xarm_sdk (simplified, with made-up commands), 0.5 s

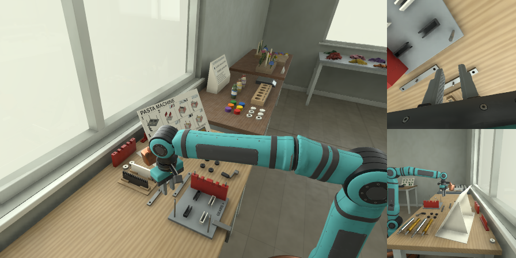R 660 70 111, 0 -7 -100, 37 93 -6, 25. Base. Camera 358 576 740, 34 -78 -53, -90 -43 6
arm.set_servo_cartesian([659.8, 70.5, 111.1, -176.3, 1.2, 158.5])
arm.set_gripper_position(192)
base.move(0.0, 0.0, 0.0)

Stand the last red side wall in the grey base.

arm.set_servo_cartesian([771.4, 144.9, 110.8, -174.9, 4.5, 137.4])
